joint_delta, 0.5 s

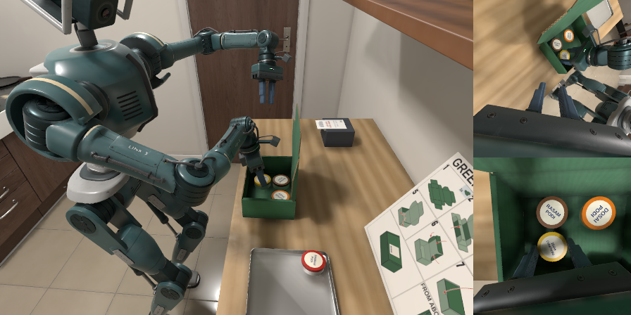R joints 65 4 -89 85 49 -81 69, 452 73 816, 28 6 -96, 24 -97 1, 56. L joints 85 67 -80 99 113 -80 -17, 456 267 1014, 2 -48 -88, -74 -59 31, 26. Torso joints 398. Base. Camera 522 -664 1417, -17 80 -57, 98 16 -6

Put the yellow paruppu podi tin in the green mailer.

R506501490501503508506494 L500499500499501499500500 T499 B500500500
